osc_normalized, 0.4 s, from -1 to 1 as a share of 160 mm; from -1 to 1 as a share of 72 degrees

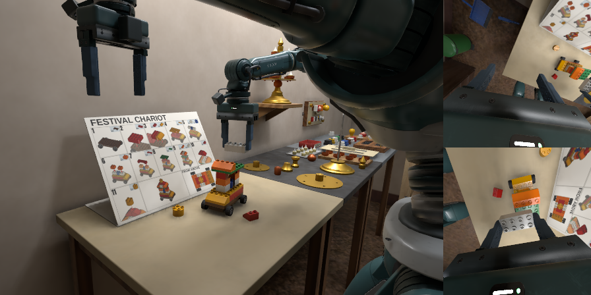R 427 -31 193, -2 0 -100, 98 21 -2, 62. L 423 332 344, 1 0 -100, 19 -98 0, 88. Base. Camera -24 586 346, 62 -76 -21, -77 -64 3

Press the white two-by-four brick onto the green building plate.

[0.120, 0.010, -0.104, 0.002, -0.007, -0.014, 0.05, 0.000, 0.000, 0.000, 0.000, 0.000, 0.000, -0.61, 0.000, 0.000, 0.000]
